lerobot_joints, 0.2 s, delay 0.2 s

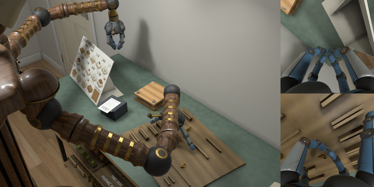R joints 61 69 -92 104 69 -93 39, 656 -331 28, 0 0 -100, 100 7 0, 15, tips 0 -17 163, 141 0 162, 0 18 163, -138 0 165. L joints 42 94 -89 72 94 -92 35, 821 336 238, 0 0 -100, -100 -8 0, 16, tips 0 18 179, 18 0 179, 0 -18 178, -18 0 179. Torso joints 292. Base. Camera -179 -1156 1193, 49 63 -60, 76 -64 -5
{"right_j1.pos": 60.6, "right_j2.pos": 68.8, "right_j3.pos": -92.0, "right_j4.pos": 103.6, "right_j5.pos": 68.6, "right_j6.pos": -92.8, "right_j7.pos": 38.7, "right_grip.pos": 8, "right_thumb_x.pos": 0.0, "right_thumb_y.pos": -16.9, "right_thumb_z.pos": 162.7, "right_index_x.pos": 141.3, "right_index_y.pos": -0.1, "right_index_z.pos": 161.8, "right_middle_x.pos": 0.2, "right_middle_y.pos": 17.6, "right_middle_z.pos": 162.7, "right_ring_x.pos": -138.0, "right_ring_y.pos": 0.1, "right_ring_z.pos": 164.5, "left_j1.pos": 42.2, "left_j2.pos": 94.5, "left_j3.pos": -89.0, "left_j4.pos": 72.5, "left_j5.pos": 94.0, "left_j6.pos": -92.1, "left_j7.pos": 35.2, "left_grip.pos": 8, "left_thumb_x.pos": 0.0, "left_thumb_y.pos": 17.8, "left_thumb_z.pos": 178.8, "left_index_x.pos": 17.7, "left_index_y.pos": 0.0, "left_index_z.pos": 178.8, "left_middle_x.pos": 0.3, "left_middle_y.pos": -17.8, "left_middle_z.pos": 178.3, "left_ring_x.pos": -17.6, "left_ring_y.pos": 0.4, "left_ring_z.pos": 179.4, "t1.pos": 292.4, "forward.pos": 0.0, "left.pos": 0.0, "turn_left.pos": 0.0}

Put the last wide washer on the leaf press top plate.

{"right_j1.pos": 60.4, "right_j2.pos": 69.7, "right_j3.pos": -90.5, "right_j4.pos": 104.4, "right_j5.pos": 69.9, "right_j6.pos": -94.3, "right_j7.pos": 39.2, "right_grip.pos": 6, "right_thumb_x.pos": 0.0, "right_thumb_y.pos": -15.8, "right_thumb_z.pos": 161.9, "right_index_x.pos": 141.7, "right_index_y.pos": -0.2, "right_index_z.pos": 161.7, "right_middle_x.pos": -0.1, "right_middle_y.pos": 15.7, "right_middle_z.pos": 161.6, "right_ring_x.pos": -141.0, "right_ring_y.pos": 0.1, "right_ring_z.pos": 161.9, "left_j1.pos": 42.2, "left_j2.pos": 94.5, "left_j3.pos": -89.0, "left_j4.pos": 72.5, "left_j5.pos": 94.0, "left_j6.pos": -92.1, "left_j7.pos": 35.2, "left_grip.pos": 8, "left_thumb_x.pos": 0.0, "left_thumb_y.pos": 17.7, "left_thumb_z.pos": 179.2, "left_index_x.pos": 17.7, "left_index_y.pos": 0.0, "left_index_z.pos": 179.3, "left_middle_x.pos": 0.3, "left_middle_y.pos": -18.2, "left_middle_z.pos": 178.5, "left_ring_x.pos": -17.5, "left_ring_y.pos": 0.4, "left_ring_z.pos": 179.4, "t1.pos": 292.4, "forward.pos": 0.1, "left.pos": 0.1, "turn_left.pos": 0.0}
